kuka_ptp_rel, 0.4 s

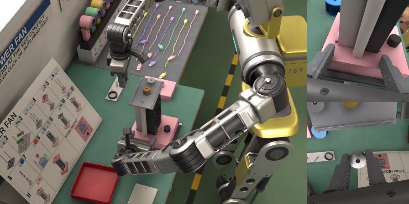R joints 98 14 -91 80 -83 92 -100, 479 -23 264, 0 0 -100, 25 97 1, 25. L joints 73 29 -119 62 -8 65 -124, 427 66 60, -35 -84 -41, -93 38 0, 73. Torso joints 462. Base. Camera 413 1163 1459, -2 -67 -74, -100 7 -4

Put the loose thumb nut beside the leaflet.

R: PTP_REL {A1 -1.21, A2 1.59, A3 -1.33, A4 -1.62, A5 -0.98, A6 -1.42, A7 12.75}
R: GRIP(0.0)
